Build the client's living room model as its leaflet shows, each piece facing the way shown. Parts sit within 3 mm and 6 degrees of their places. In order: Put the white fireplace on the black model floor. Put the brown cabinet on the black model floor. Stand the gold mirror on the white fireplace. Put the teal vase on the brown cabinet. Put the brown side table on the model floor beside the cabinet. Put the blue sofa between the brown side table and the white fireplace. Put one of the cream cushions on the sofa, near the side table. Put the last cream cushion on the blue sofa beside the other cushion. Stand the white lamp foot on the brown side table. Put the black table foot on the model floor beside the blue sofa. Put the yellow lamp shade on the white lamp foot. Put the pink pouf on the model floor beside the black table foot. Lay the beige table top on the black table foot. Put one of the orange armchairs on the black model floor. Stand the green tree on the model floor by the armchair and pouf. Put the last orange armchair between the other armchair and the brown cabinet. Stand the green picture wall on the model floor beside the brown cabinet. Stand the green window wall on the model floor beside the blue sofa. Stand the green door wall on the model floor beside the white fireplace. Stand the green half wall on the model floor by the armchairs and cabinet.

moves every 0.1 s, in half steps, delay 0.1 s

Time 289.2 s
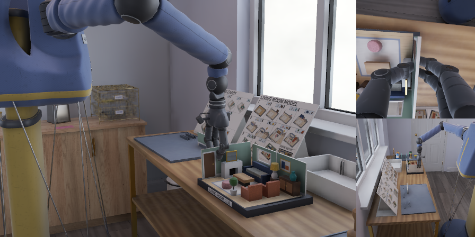C510 R535600610501600507460494591000t500488676i515510678m485511678e471470528

R502504504
R500502502
R500500502
hold
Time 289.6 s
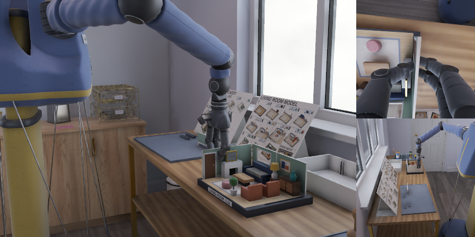C510 R535601611500600506460494591000t500488676i515510678m485511678e473470529

hold
R498500502500500500500t500515493i500487494m500487494
Rt500505498i500496498m500496498
Rt500499500i500501500m500501500
Rt500498500i500502500m500502500
Rt500497500i500503500m500503500
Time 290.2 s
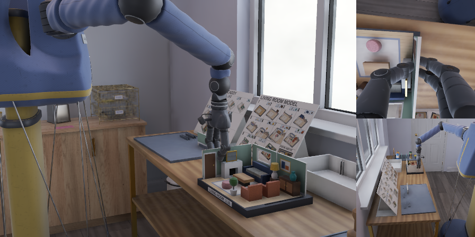C510 R535602611499600506460494591003t500487677i515512678m485512678e474470530

Rt500496500i500504500m500504500
hold
Ri500503500
R498492502
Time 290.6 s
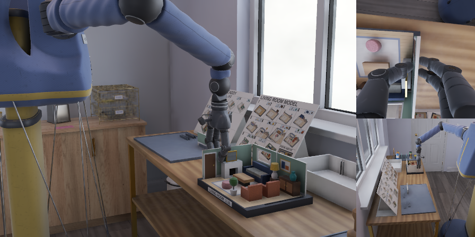C510 R535602611499600506460494591010t500483676i515515678m485516678e474470530

R498472502
R498450502t500498500i500502500m500502500
R498434500
R498432508500502500500t500498500e492478496
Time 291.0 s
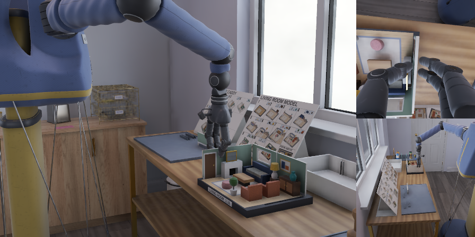C510 R535595611500600506460494591013t500482677i515517678m485517678e472469529

R496446544498514502500e521480517
R494462584498528502500e550484542
R493482614498540502500e569490561
R492492630500546500500e575494569
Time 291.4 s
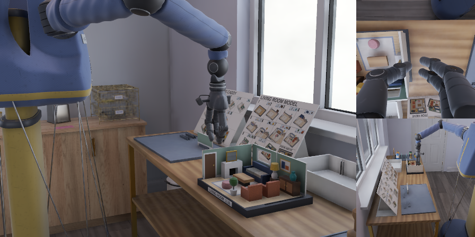C510 R535585622500600506473494596015t500480677i515518678m485518678e476464532

R488496636500548500500
R488496634500548500500
R488498634500548500500e576506589
R490496634502548500500e572506597
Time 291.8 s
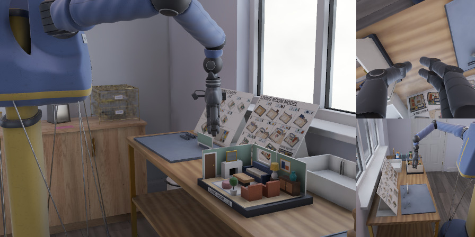C510 R533585650502600505509495600015t500480677i515518678m485518678e494464549

R490496638502550500500e570508603
R490498636502550500500e565512609
R490496634500548500500e561510613
R490498634500548500500e555516614
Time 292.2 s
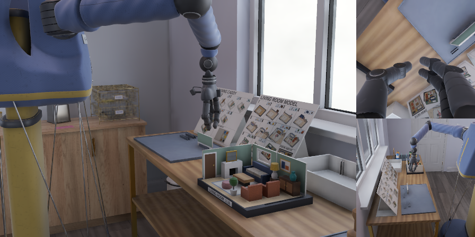C510 R532585679503600504544495590015t500480677i515518678m485518678e510464573

R490498634502548500500e547516616
R492496634502548500500e543508622
R491496624500544500500e535482626
R491498614500540498500e527480617
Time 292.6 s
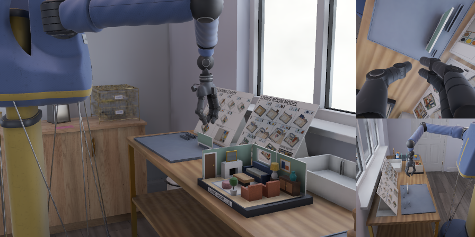C510 R531585708503600503572495569015t500480677i515518678m485518678e521466600

R490500590502532498500e514500587
R495496572502526498500e511508563
R494510558502522500500e508522552
R498512556502520498500
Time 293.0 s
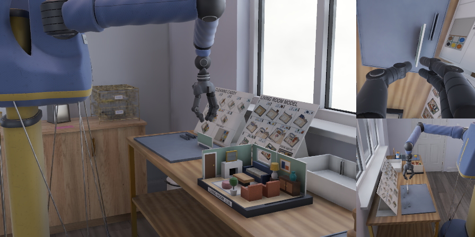C510 R530585726504600502586495550015t500480677i515518678m485518678e525464621

R492536542500514500500
R497542528500508500500
R497550512500504498500
R498546504502502498500
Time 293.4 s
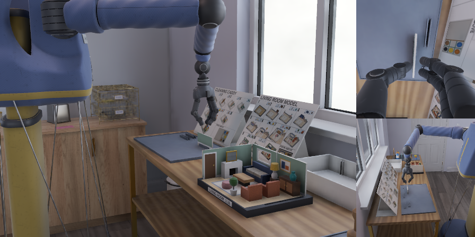C510 R530593734504600502591495542015t500480677i515518678m485518678e527470631

R496528500
hold
hold
hold
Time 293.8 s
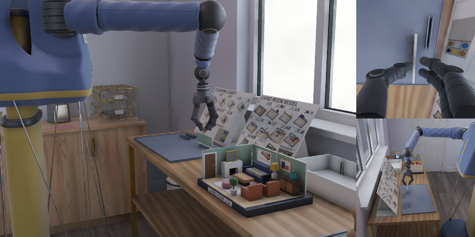C510 R529599734505600502591495542015t500480677i515518678m485518678e527475631

R496514500e500510502
R496532498e500518502
R496540498
R496538500
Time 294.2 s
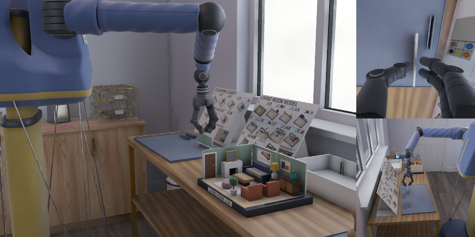C510 R529603734505600502591495542015t500480677i515518678m485518678e527476632

R496530500
R496522502
R498510502
hold
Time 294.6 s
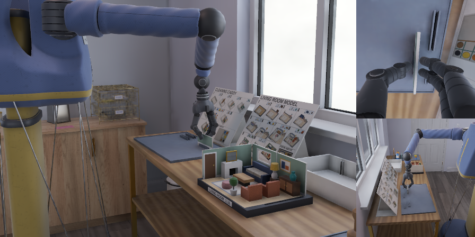C510 R529610733505600502591495542015t500480677i515518678m485518678e526481632

hold
Rt500504500i500495500m500495500
Rt500505500m500494500
Rt500505500i500494500
Rt500505500i500494500m500494500
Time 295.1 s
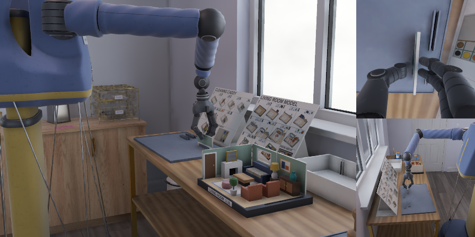C510 R529610733505600503591495542010t500483677i515515678m485515679e526482632

Rt500505500i500494500m500494500
Rt500501500i500494500m500497500
Rt500507497i500494497m500494497
Rt500515492i500489494m500488494
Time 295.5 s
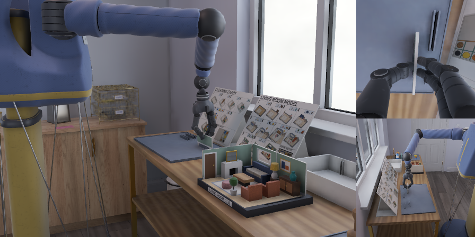C510 R529610733505600503591494542003t500486677i515511679m485511679e526481632

Rt500522489i500485492m500484492
R498488502
R498476502i500485493
R498470502m500484493
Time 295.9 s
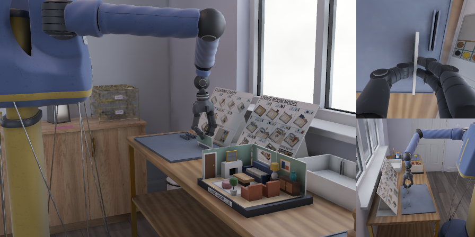C510 R529609733505600503591494542000t500487676i515510678m485510678e526481632

R496474500e500484494
R496484500500500500500e500486496
Re500496500
hold
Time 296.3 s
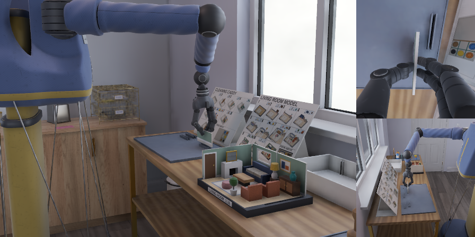C510 R529604733505600503591494542000t500487676i515510678m485510678e527477631

hold
R498468500
R500436496
R503402486500504500500
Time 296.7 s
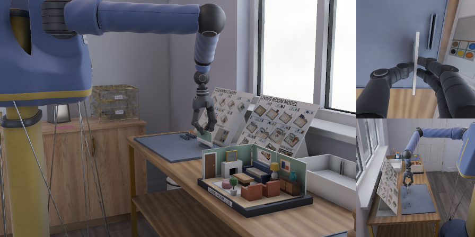C510 R529603733505600503591494542000t500487676i515510678m485510678e527476631

R503386472500508502500e496430456
R512386446500514504500e489428435
R519402423498518506500e484434415
R523432395498524508500e476432403
